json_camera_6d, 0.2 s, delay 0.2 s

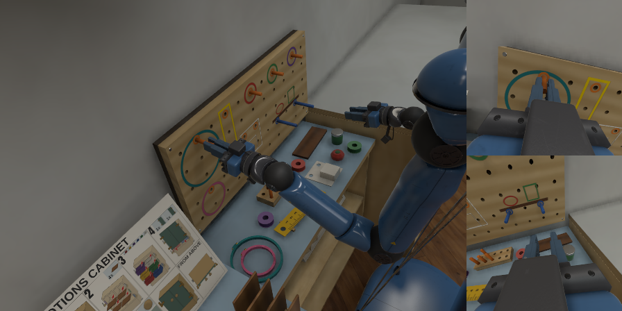R 435 -157 1309, -66 -16 74, 68 -55 48, 25. L -65 -31 1000, -81 -38 44, 58 -62 53, 11. Base. Camera 1016, -17 -75 -64
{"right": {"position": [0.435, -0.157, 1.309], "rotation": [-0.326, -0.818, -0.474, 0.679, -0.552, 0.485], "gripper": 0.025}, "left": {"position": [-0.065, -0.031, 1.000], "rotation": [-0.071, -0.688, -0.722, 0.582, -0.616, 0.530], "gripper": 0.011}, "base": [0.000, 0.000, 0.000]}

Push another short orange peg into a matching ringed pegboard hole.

{"right": {"position": [0.435, -0.157, 1.311], "rotation": [-0.327, -0.818, -0.473, 0.679, -0.552, 0.484], "gripper": 0.025}, "left": {"position": [-0.078, -0.036, 1.009], "rotation": [-0.071, -0.688, -0.723, 0.581, -0.617, 0.531], "gripper": 0.000}, "base": [0.000, 0.000, 0.000]}
